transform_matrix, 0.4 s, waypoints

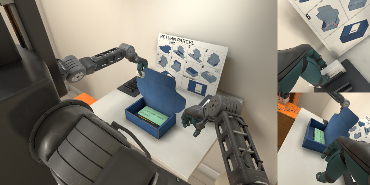R 473 -204 938, 3 6 -100, 38 92 6, 41, tips 15 19 124, 21 75 126, 4 75 126, -13 75 122. L 771 310 878, 0 0 -100, -100 4 0, 11, tips 15 -31 124, 22 -56 126, 4 -57 125, -13 -55 123. Base. Camera -43 -448 1525, 58 57 -58, 66 -74 -8
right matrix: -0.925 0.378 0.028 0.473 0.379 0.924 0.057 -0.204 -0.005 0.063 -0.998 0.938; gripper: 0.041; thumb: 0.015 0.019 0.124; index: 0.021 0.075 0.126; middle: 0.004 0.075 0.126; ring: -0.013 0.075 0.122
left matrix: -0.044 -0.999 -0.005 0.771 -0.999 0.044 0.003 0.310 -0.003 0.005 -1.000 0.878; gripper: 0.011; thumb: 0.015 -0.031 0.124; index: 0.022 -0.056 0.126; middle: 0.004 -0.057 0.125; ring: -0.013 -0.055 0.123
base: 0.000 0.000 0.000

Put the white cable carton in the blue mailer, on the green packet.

right matrix: -0.925 0.378 0.028 0.473 0.379 0.924 0.057 -0.205 -0.004 0.063 -0.998 0.938; gripper: 0.042; thumb: 0.015 0.018 0.124; middle: 0.004 0.074 0.126
left matrix: -0.042 -0.999 0.002 0.759 -0.999 0.042 0.001 0.310 -0.001 -0.002 -1.000 0.933; gripper: 0.000; thumb: 0.017 -0.054 0.117; index: 0.020 -0.042 0.120; middle: 0.004 -0.052 0.123; ring: -0.012 -0.049 0.120
